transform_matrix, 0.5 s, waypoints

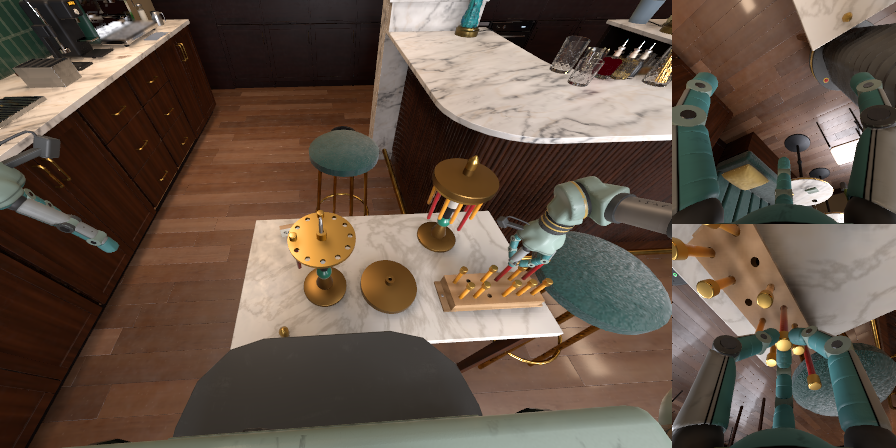R 444 -527 163, 0 0 -100, 48 -88 0, 13, tips 0 -14 146, 13 7 146, -13 8 146. L 334 399 460, 0 0 -100, 0 -100 0, 142, tips 0 82 147, 71 -41 147, -71 -41 147. Base. Camera 102 -5 759, 64 -4 -76, -6 -100 0
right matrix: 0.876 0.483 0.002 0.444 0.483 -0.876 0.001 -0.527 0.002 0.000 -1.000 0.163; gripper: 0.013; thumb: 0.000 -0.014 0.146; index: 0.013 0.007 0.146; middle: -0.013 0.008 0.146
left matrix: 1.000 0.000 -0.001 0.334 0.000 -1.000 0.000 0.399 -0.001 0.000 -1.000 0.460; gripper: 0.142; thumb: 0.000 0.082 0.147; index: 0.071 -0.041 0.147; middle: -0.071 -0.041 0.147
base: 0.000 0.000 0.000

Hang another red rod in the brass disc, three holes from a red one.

right matrix: 0.876 0.483 0.003 0.444 0.483 -0.876 0.001 -0.525 0.003 0.000 -1.000 0.239; gripper: 0.000; thumb: 0.000 -0.003 0.140; index: -0.003 -0.001 0.137; middle: 0.002 -0.001 0.137
left matrix: 1.000 0.000 -0.001 0.334 0.000 -1.000 -0.001 0.399 -0.001 0.001 -1.000 0.460
